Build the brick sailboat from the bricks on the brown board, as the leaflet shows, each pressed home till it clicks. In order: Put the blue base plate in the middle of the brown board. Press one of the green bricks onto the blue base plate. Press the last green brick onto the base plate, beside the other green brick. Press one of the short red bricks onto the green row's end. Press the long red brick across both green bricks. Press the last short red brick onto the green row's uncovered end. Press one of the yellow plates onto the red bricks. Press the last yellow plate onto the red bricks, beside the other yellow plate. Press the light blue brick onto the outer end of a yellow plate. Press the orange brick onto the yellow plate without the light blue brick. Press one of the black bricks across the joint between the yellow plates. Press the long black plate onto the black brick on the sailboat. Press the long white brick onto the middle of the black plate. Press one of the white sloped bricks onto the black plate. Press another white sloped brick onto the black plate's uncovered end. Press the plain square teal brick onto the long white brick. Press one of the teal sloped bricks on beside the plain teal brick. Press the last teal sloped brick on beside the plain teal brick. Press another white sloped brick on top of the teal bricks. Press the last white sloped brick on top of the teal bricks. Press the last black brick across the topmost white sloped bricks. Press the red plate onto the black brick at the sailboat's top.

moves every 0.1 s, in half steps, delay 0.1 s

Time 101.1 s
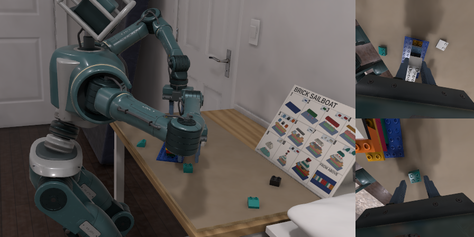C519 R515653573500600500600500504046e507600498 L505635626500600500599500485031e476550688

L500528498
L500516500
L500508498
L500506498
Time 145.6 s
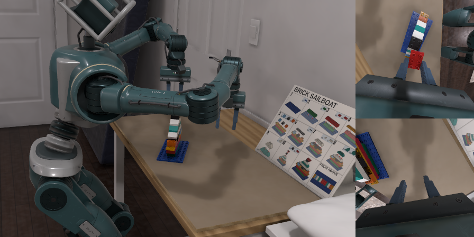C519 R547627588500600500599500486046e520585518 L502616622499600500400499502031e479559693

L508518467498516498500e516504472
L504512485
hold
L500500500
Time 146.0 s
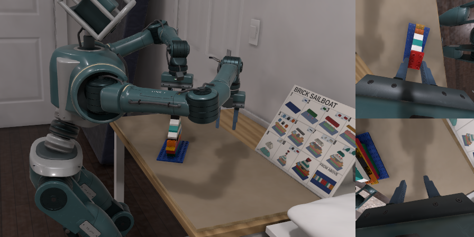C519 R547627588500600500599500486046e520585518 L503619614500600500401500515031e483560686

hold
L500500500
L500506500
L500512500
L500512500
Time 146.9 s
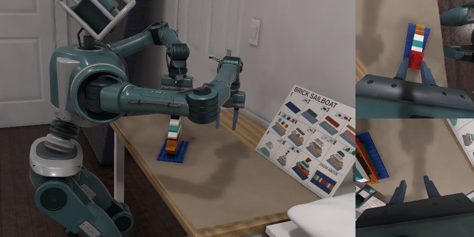C519 R547627588500600500599500486046e520585518 L503622613500600500401500515031e484561686

hold
L500512500
L500520500
L500522498
L500524500
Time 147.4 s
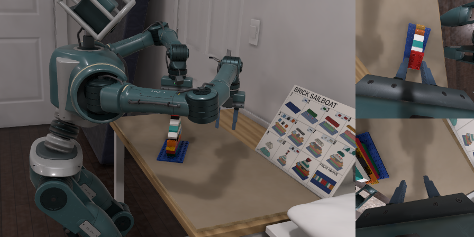C519 R546627588500600500599500486046e520585518 L503623613500600500401500515031e484561686

hold
L500522500
L500512500
L500502500
L500500500
hold
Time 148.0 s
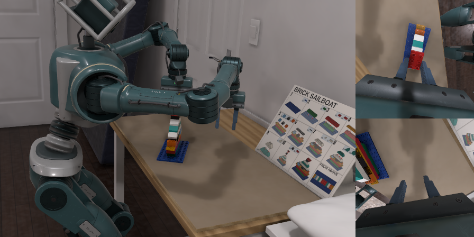C519 R547627588500600500599500486046e520585518 L503623613500600500401500515031e484562686

hold
hold
L500500498500500502515
hold
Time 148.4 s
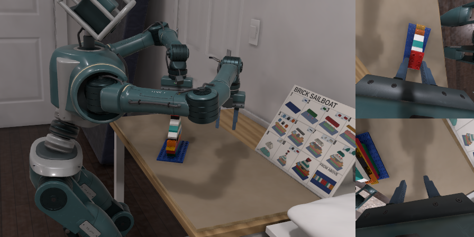C519 R547627588500600500599500486046e520585518 L503623613500600500401500515031e484562686

hold
hold
L500498502
L500482500
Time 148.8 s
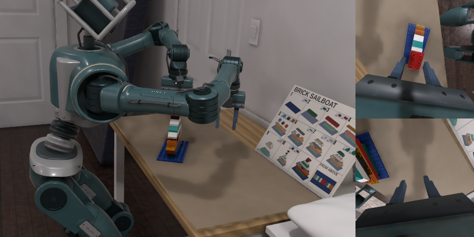C519 R547627588500600500599500486046e520585518 L503623613499600500401499515046e484562685

L499466504
L493462523
L488466544
L482472565
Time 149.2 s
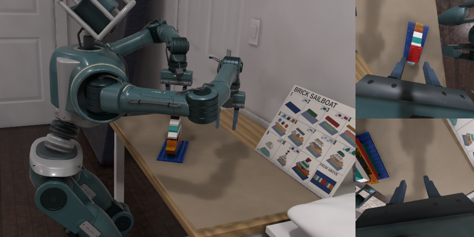C519 R547627588500600500599500486046e520585518 L502616617499600500401499515046e482559687

L480476579
L477482586e445498574
L477486586502500500500
L479490583
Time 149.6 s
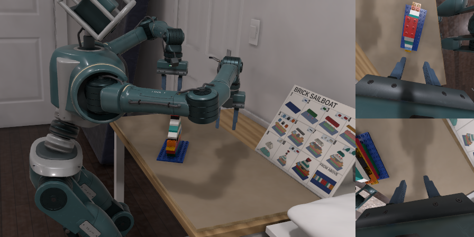C519 R547627588500600500599500486046e520585518 L498611634500600499401500515046e473559702

L481496573
L485506556
L489510538
L494508517
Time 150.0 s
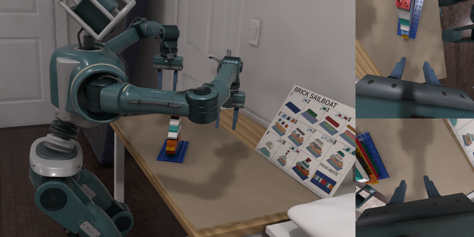C519 R547627588500600500599500486046e520585518 L494611648500600500401500515046e462562714

hold
L502500500
hold
hold
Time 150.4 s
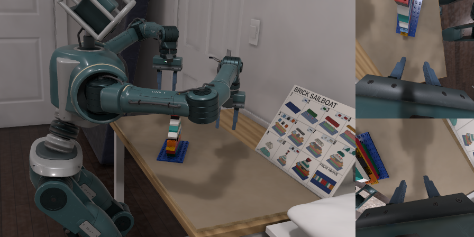C519 R547627588500600500599500486046e520585518 L494611650500600500401500515046e460563716

hold
hold
hold
hold
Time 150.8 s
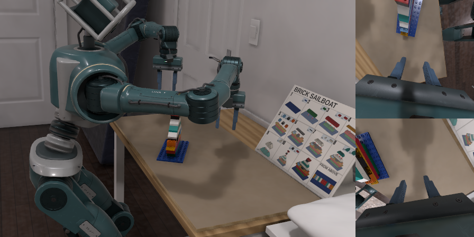C519 R547627588500600500599500486046e520585518 L494611650500600500401500515046e460563716

hold
hold
hold
hold
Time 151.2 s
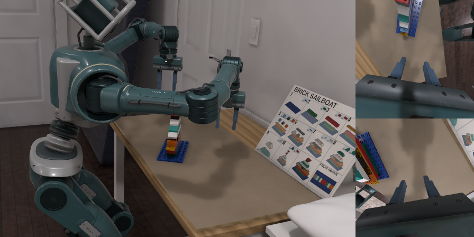C519 R547627588500600500599500486046e520585518 L494611650500600500401500515046e460563716

done
